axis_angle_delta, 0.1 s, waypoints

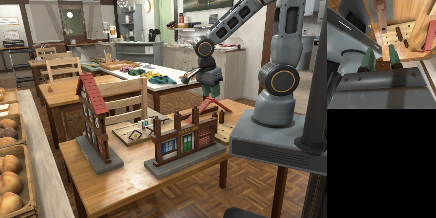R 289 53 268, -12 -23 -97, 88 -48 0, 36. Base. Camera 25 930 521, 46 -82 -33, -88 -47 -4

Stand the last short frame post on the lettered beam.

position: 0.9 -4.3 -1.9; rotation: 0.00 0.00 -1.00 14.0; gripper: 4.0
base: 0.0 0.0 0.0
